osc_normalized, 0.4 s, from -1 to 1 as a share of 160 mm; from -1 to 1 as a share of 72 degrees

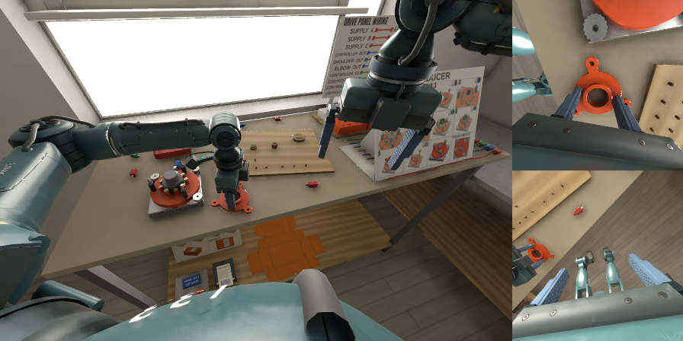R 408 -86 219, 0 0 -100, 0 -100 0, 110. L 415 169 19, 1 0 -100, 99 16 1, 57. Base. Camera 109 22 427, 71 19 -68, 26 -97 0

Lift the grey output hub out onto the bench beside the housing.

[0.000, 0.000, 0.000, 0.000, 0.000, 0.000, -1.00, 0.000, 0.000, 0.079, 0.000, 0.000, 0.000, -0.08, 0.000, 0.000, 0.000]
